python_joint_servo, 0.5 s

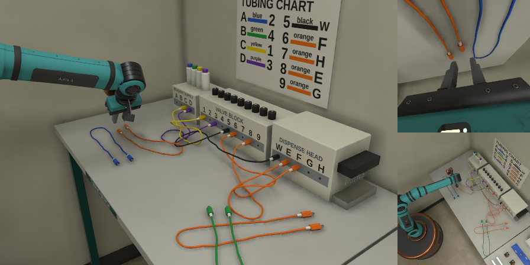R joints 10 11 96 39 78 -102, 769 12 916, 9 61 -79, -99 14 0, 27. Camera 196 -1045 1384, 61 68 -42, 73 -68 -3
arm.servo_j([0.178, 0.194, 1.677, 0.685, 1.357, -1.789])
arm.gripper.move(0.027)

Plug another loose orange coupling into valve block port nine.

arm.servo_j([0.175, 0.198, 1.690, 0.687, 1.342, -1.795])
